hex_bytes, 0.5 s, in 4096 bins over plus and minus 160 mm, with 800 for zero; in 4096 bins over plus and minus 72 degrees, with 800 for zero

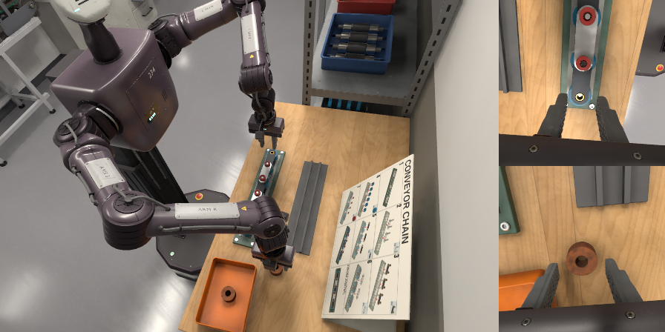R -31 891 289, 0 100 0, 95 0 -30, 54. L -32 812 686, 0 100 0, -95 0 31, 34. Base. Camera 944, -10 80 59, 99 12 0

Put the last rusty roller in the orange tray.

7FD80499D800800800817800800800800800800B18800800800
